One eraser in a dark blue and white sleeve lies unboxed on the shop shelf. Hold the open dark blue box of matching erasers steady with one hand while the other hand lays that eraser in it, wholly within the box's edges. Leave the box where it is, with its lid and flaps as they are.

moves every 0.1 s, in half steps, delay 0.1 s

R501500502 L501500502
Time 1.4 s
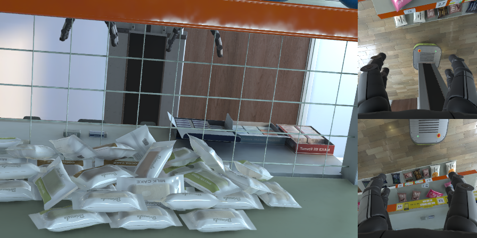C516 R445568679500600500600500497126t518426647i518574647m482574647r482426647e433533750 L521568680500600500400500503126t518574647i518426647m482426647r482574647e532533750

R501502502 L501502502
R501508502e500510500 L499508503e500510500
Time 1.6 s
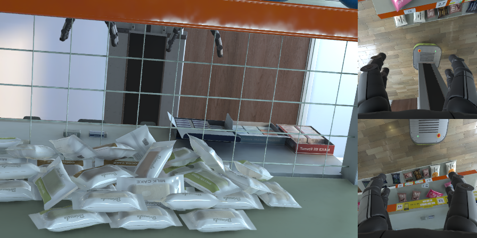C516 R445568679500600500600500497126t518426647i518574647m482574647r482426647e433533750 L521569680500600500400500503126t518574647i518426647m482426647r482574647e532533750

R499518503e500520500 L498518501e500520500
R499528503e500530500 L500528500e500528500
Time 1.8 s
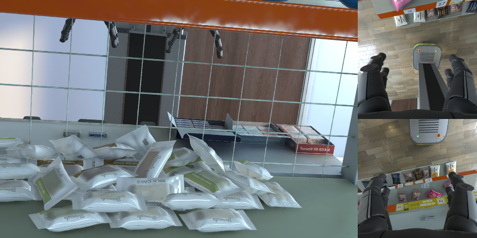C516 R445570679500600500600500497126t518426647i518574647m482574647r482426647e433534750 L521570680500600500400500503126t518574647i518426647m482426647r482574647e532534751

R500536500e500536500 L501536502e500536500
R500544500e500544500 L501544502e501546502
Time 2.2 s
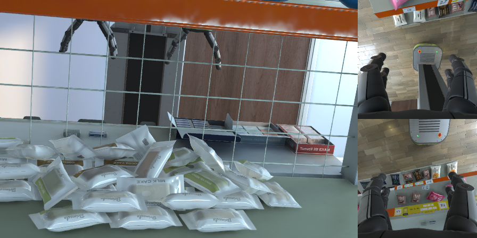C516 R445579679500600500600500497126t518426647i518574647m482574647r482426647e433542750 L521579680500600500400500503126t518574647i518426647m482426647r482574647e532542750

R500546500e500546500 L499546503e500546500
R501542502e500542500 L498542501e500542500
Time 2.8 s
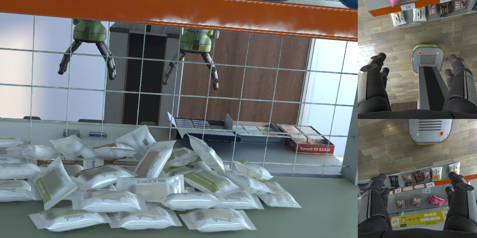C516 R445594679500600500600500497126t518426647i518574647m482574647r482426647e433558750 L521594680500600500400500503126t518574647i518426647m482426647r482574647e532557750

R500544500e500544500 L501544502e500544500
R501544502e500544500 L499542503e500544500
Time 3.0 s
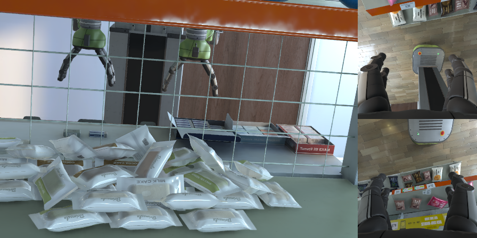C516 R445599679500600500600500497126t518426647i518574647m482574647r482426647e433563750 L521599680500600500400500503126t518574647i518426647m482426647r482574647e532562751

R501542502e500544500 L499542503e500544500
R501542502e500542500 L500542500e500542500
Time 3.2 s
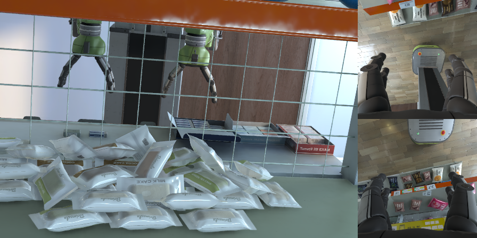C516 R445604679500600500600500497126t518426647i518574647m482574647r482426647e433568750 L521604680500600500400500503126t518574647i518426647m482426647r482574647e532567751

R501540502e500542500 L500542500e500542500
R501540502e500540500 L501540502e500542500
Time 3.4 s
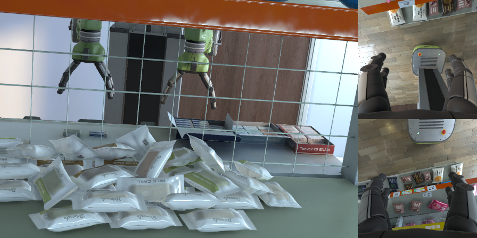C516 R445609679500600500600500497126t518426647i518574647m482574647r482426647e433572750 L521609679500600500400500503126t518574647i518426647m482426647r482574647e532572751

R500538500e500540500 L501538502e500540500
R498540501e500540500 L501538502e500540500
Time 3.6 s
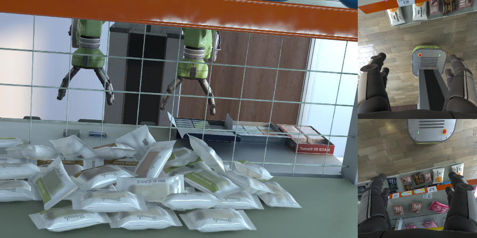C516 R445613679500600500600500497126t518426647i518574647m482574647r482426647e433577750 L521613680500600500400500503126t518574647i518426647m482426647r482574647e532577751

R499540503e500540500 L499538503e500540500
R501538502e500540500 L498538501e500540500
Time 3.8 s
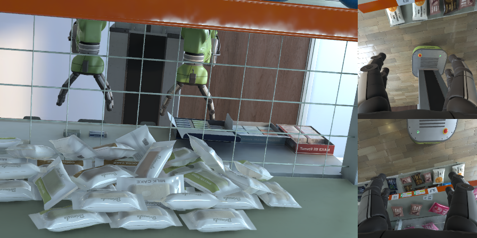C516 R445618679500600500600500497126t518426647i518574647m482574647r482426647e433581750 L521618680500600500400500503126t518574647i518426647m482426647r482574647e532581751

R501538502e500540500 L500540500e500538500
R501538502e500538500 L501538502e500538500
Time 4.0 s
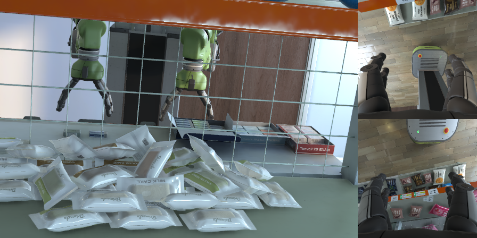C516 R445622679500600500600500497126t518426647i518574647m482574647r482426647e433586750 L521622680500600500400500503126t518574647i518426647m482426647r482574647e532585750

R500532500e500532500 L501530502e500534500
R500522500e501524497 L500522500e501526497
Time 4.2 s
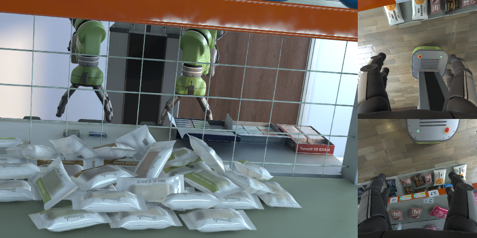C516 R445625679500600500600500497126t518426647i518574647m482574647r482426647e433590750 L521625680500600500400500503126t518574647i518426647m482426647r482574647e532590751

R499512503e499516498 L500514500e501516497
Re500506500
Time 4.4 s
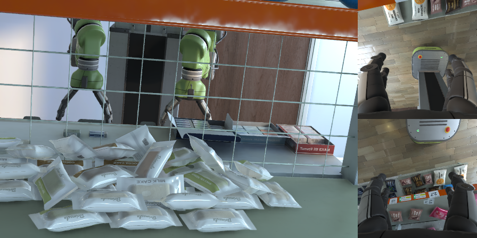C516 R445628679500600500600500497126t518426647i518574647m482574647r482426647e433593750 L521628679500600500400500503126t518574647i518426647m482426647r482574647e532593750

hold
R500500500
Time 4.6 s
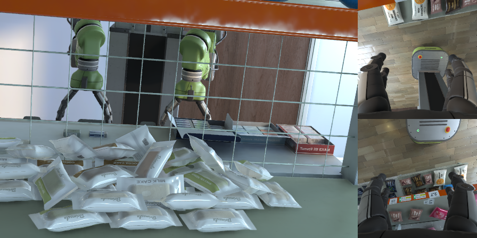C516 R445628679500600500600500497126t518426647i518574647m482574647r482426647e433593750 L521628679500600500400500503126t518574647i518426647m482426647r482574647e532593750

hold
hold
R500498496498494501500t500504500i500496500m500496500r500504500 L498496494497502497500t500495500i500505500m500505500r500495500
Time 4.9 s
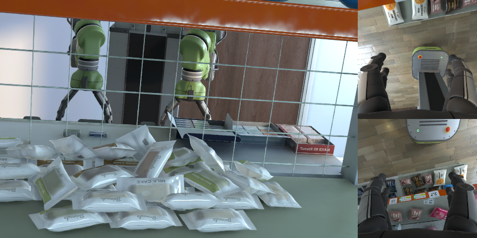C516 R445628679500600500600500497126t518426647i518574647m482574647r482426647e433593750 L521628680500600500400500503126t518574647i518426647m482426647r482574647e532593750

R500494489496484501500t500510500i500490500m500490500r500510500 L495494487492506490500t500490500i500510500m500510500r500490500
R501490480493472505500t500512500i500489500m500489500r500511500 L489492472483510483500t500488500i500512500m500512500r500488500
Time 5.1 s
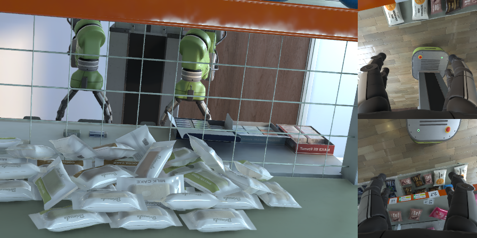C516 R445628679500600500600500499126t518427647i518573647m482573647r482427647e433593750 L521628679501600499400501504126t518573647i518427647m482427647r482573647e532593750

R502486471490464508500t500510500i500489500m500489500r500511500 L484490459477512479500t500490500i500511500m500511500r500489500e499516487
R502484462488456509500t500507500i500489500m500489500r500511500 L480486445467514476500t500493500i500511500m500511500r500489500e499514492
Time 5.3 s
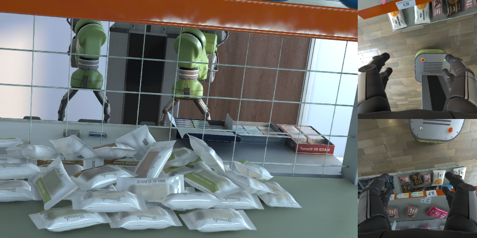C516 R445627677498600497600502509113t518436647i518564647m482564647r482436647e433593748 L520627676507600493401507507113t518564647i518436647m482436647r482564647e532595749

R503482458489450511500t500505500i500489500m500489500r500511500 L476486439460514475500t500495500i500511500m500511500r500489500
R503478458489446511500t500505500i500489500m500489500r500511500 L472486434454510477500t500495500i500511500m500511500r500489500
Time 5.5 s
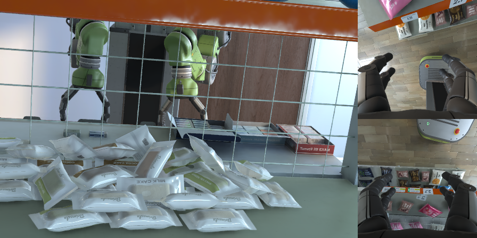C516 R445626674496600494598505520104t518440647i518560647m482560647r482440647e434593746 L519626671513598486402515510103t518560647i518440647m482440647r482560647e532596748

R505478457490446513500t500506500i500489500m500489500r500511500 L471484432450510481500t500494500i500511500m500511500r500489500
R504480455489446515500t500507500i500489500m500489500r500511500 L471482432448510484500t500493500i500511500m500511500r500489500
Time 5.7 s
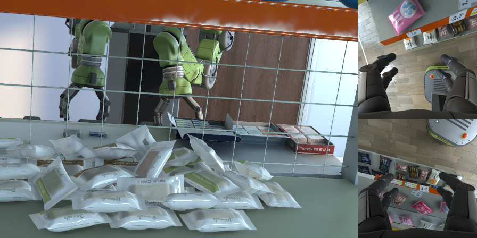C516 R445624669494599489592510539094t518443647i518553647m482553647r482447647e434592743 L516625664521593470404526512093t518557647i518447647m482447647r482553647e531600746

R504478455489446515500t500508500i500489500m500489500r500511500 L470478435450510481500t500492500i500511500m500511500r500489500
R505478457490446517500t500509500i500490500m500490500r500510500 L472476445451512479500t500491500i500512500m500512500r500488500
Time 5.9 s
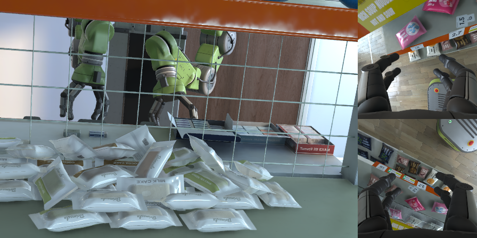C516 R446621662491598483578518561081t518448647i518545647m482545647r482455647e435592741 L512622654527581448407536509080t518552647i518455647m482455647r482545647e531605746

R506478457490446517500t500509500i500495500m500495500r500505500 L476476456449516475500t500491500i500512500m500512500r500488500
R506478457490448517500t500509500i500496500m500496500r500504500 L482478466451518474500t500491500i500512500m500512500r500488500
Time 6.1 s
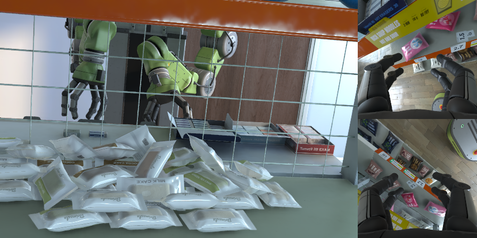C516 R446619657489597477562525575069t518454647i518539647m482539647r482461647e436591738 L509619647530568434411545505068t518546647i518462647m482462647r482538647e531608746

R506476457488448520500t500504500 L488480475453520473500t500490500i500512500m500512500r500487500
R506474457489450522500t500508499i500485497m500485497r500515497 L492482484455524473500t500488500i500513500m500513500r500487500
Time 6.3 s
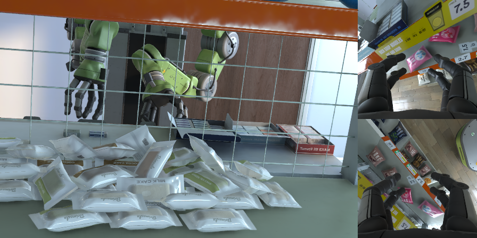C516 R447616652488595472544531584061t518459647i518536647m482536647r482464647e437591736 L507616642532552421416554502055t518541647i518469647m482469647r482531647e532611748

R508474456489450522500t500502500i500499500m500499500r500501500 L496484489456526475500t500488500i500512500m500512500r500488500
R510474455489450522500t500508498i500492498m500492498r500508498 L501484491457526478500t500487500i500506500m500506500r500494500
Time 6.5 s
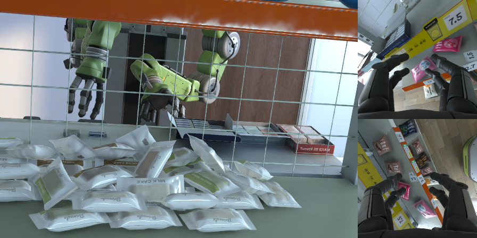C516 R447614646486593466524537590054t518462647i518532647m482532647r482468647e438590734 L506614639529535411422562499041t518534647i518476647m482476647r482523647e536613752

R511472452489450522500t500501500i500507501m500507501r500493501 L502484493458528480500t500487500i500504500m500504500r500496500
R511470452490450523500 L505486496461530479500t500495498i500508497m500508497r500492497
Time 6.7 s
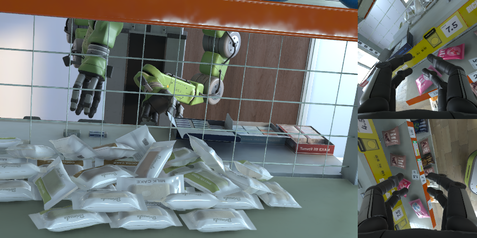C516 R449611641486590460503541591048t518465646i518530646m482530646r482470646e438589732 L505611638522518404427568496027t518526647i518482647m482482647r482517647e539614757

R512470454488452524500 L507486495468532478500t500486494i500524490m500524490r500477490
R514470454486452525500t500499500 L509484494478534477500t500498500i500502500m500502500r500499500
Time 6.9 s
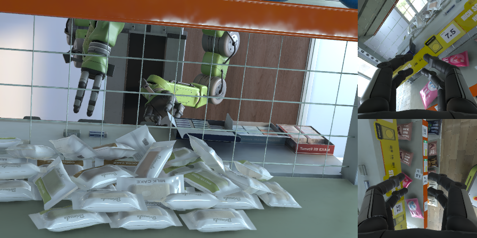C516 R450607635486588454482543588050t518466646i518532646m482532646r482468646e439588729 L505609637512502401432573494018t518519647i518485647m482485647r482515647e542615762

R513470452487452527500 L510484494486534475500t500489497i500511495m500511495r500489495
R513474456488458524500e510522466 L509484494494528479500t500503503i500487505m500491503r500509503
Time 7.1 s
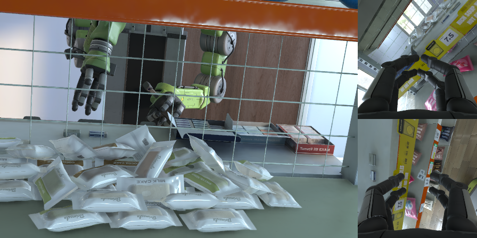C516 R451604630487584448462544581053t518466646i518535647m482535647r482465647e440588727 L505607636499493400437578496000t518513644i518497642m482494643r482507643e542615767

R511478461491466521500 L507486497500522483500i500490503
R511480463490468519500 L507484495504520483500
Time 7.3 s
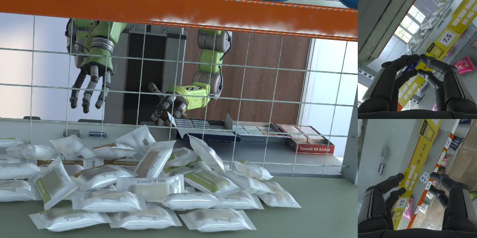C516 R453602625488582443448543574053t518465646i518535647m482535647r482465647e441590724 L506606635490491401442582499000t518511644i518496642m482494643r482506643e540613770

R510484466492470518500 L505484496507516484500
R511484468491472516500 L502486499504510490500
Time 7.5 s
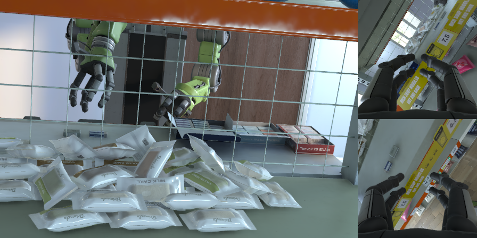C516 R454599620489578439434540563053t518465646i518535647m482535647r482465647e442590721 L507605634480494402449586506013t518515646i518486646m482486646r482514646e537605771

R511484468491472516500
R508490477494480513500
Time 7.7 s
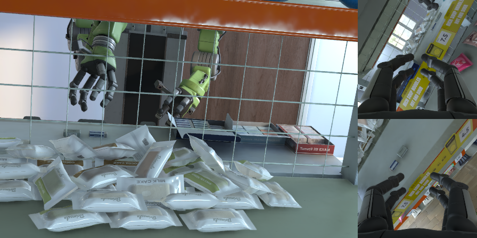C516 R456598616491576435425537554054t518465646i518535647m482535647r482465647e442590719 L507604634476498403453588510014t518515647i518485646m482485646r482515646e536596770

R503496492 L500496500500500500500
hold
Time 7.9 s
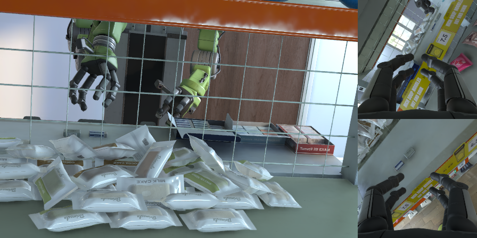C516 R457596613492574433418534547054t518465646i518535647m482535647r482465647e443589718 L507604634475498403453588510015t518516647i518485646m482485646r482515646e536596770

hold
hold
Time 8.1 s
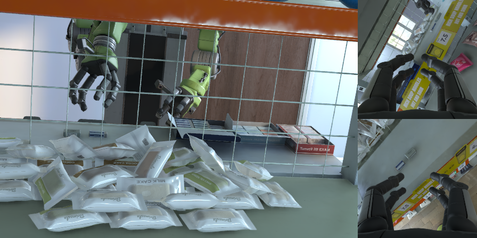C516 R457596612492574433418534546054t518465646i518535647m482535647r482465647e443589718 L507604634475498403453588510015t518516647i518485646m482485646r482515646e536596770

hold
hold
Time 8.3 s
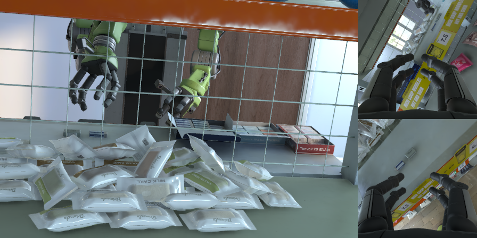C516 R457596613492574433418534546054t518465646i518535647m482535647r482465647e443589718 L507603634475498403453588510015t518516647i518485646m482485646r482515646e536596770

R499498503 L499496503
hold
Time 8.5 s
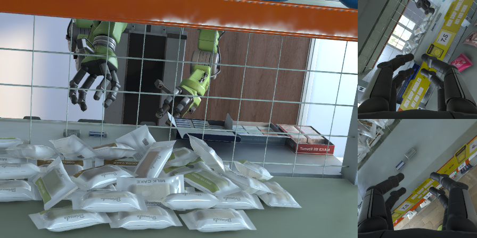C516 R457596613492574433418534546054t518465646i518535647m482535647r482465647e443589718 L507603634475498403453588510015t518516647i518485646m482485646r482515646e536596770

hold
hold
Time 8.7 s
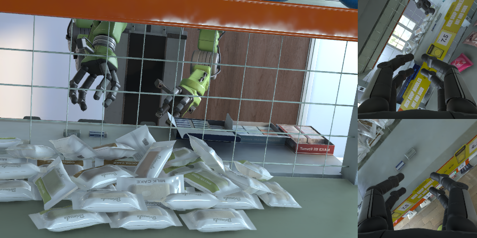C516 R457596613492574433418534546054t518465646i518535647m482535647r482465647e443589718 L507603634475497403453588510015t518516647i518485646m482485646r482515646e536596770

R503498497499496503500 L500492500497502499500
R506496489498490505500 L502484499494504496500e496506500
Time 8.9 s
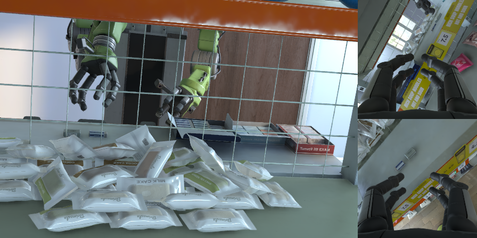C516 R457596613492574433418534546054t518465646i518535647m482535647r482465647e443589718 L507603634475497403453588509015t518516647i518485646m482485646r482515646e536596770

R512492476497484510500 L501478497496506491500e494504496
R514490464498478516500 L499478496499510486500e490500496
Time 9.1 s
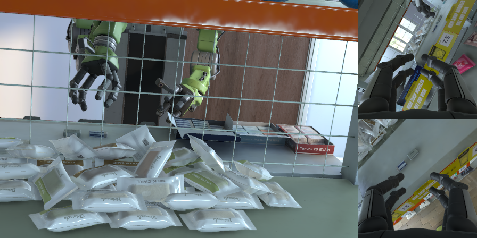C516 R458596611494573432415532542054t518465646i518535647m482535647r482465647e443589717 L507601634473496404455589508015t518516647i518485646m482485646r482515646e535597770

R516488459496474517500 L498486494504512483500e490500491
R516492459494474517500 L498496494512510480500e491500488
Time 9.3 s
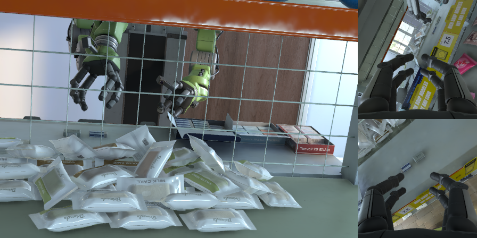C516 R460595606495572431410526534054t518465646i518535647m482535647r482465647e444588714 L506599633469498405461592510015t518516647i518485646m482485646r482515646e534597770

R518494458493474516500 L498498494517508478500e494496485
R521500455493474514500 L499496492522508474500e494490479
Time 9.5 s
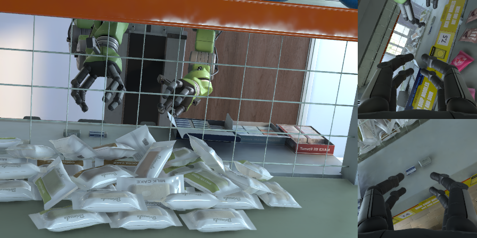C516 R461594601497571429405521524054t518465646i518535647m482535647r482465647e444587711 L506599632466505406469594516015t518516647i518485646m482485646r482515646e533597769

R520504453492474512500 L504496490528504474500
R518508454492474512500 L507496486533500474500e497482460
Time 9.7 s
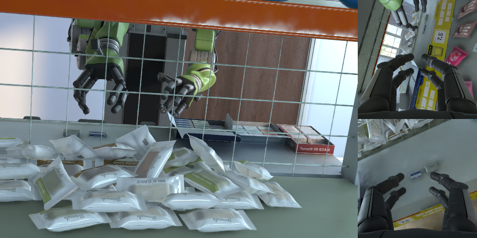C516 R464594596501569428402516515054t518465646i518535647m482535647r482465647e445585708 L506599631465517408479595525015t518516647i518485646m482485646r482515646e533596766

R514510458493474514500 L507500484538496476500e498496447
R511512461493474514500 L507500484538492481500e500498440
